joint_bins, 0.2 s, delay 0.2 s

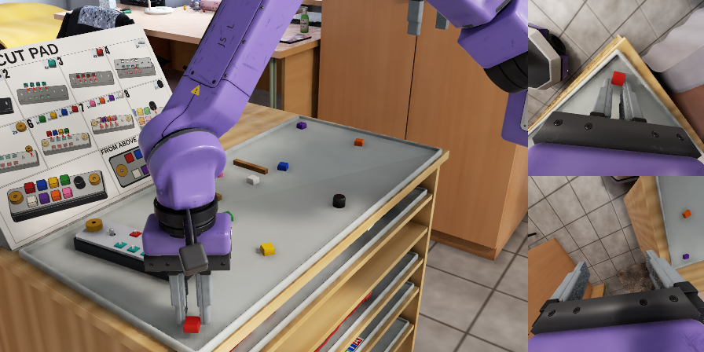R joints 105 42 91 98 60 123 -166, 500 -159 228, 0 0 -100, 0 100 0, 94. L joints 146 36 -64 100 39 -44 -118, 216 666 32, 0 0 -100, 62 78 0, 17. Torso joints 681. Base. Camera -256 939 469, 70 -57 -43, -63 -77 -1

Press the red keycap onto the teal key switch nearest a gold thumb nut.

128 129 128 129 128 128 128 255 127 130 130 128 127 132 127 1 128 128 128 128
